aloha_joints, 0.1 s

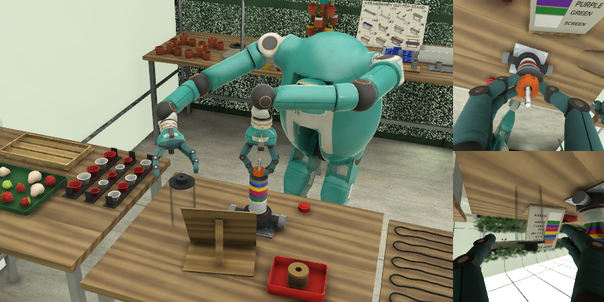R joints 58 48 -34 71 98 -45 -133, 679 -172 148, 53 68 -50, -79 61 -1, 109, tips 0 -64 146, 12 63 147, -12 63 147. L joints 102 34 -72 57 -86 94 -14, 591 87 205, 0 -1 -100, 52 -85 1, 29, tips 0 24 145, 12 -21 146, -12 -24 146. Torso joints 472. Base. Camera 1661 782 975, -69 -53 -49, -61 79 1
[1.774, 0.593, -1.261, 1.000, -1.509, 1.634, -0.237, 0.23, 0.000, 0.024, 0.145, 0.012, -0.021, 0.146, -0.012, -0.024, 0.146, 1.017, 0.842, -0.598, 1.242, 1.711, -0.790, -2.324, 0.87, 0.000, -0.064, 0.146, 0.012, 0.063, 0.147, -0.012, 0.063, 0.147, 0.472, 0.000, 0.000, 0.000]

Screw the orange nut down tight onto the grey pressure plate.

[1.770, 0.591, -1.256, 0.996, -1.516, 1.638, -0.754, 0.11, 0.000, 0.000, 0.136, 0.012, -0.005, 0.140, -0.012, -0.004, 0.140, 1.018, 0.842, -0.598, 1.242, 1.711, -0.790, -2.324, 0.87, 0.000, -0.064, 0.146, 0.012, 0.063, 0.147, -0.012, 0.063, 0.146, 0.472, 0.000, 0.000, 0.000]
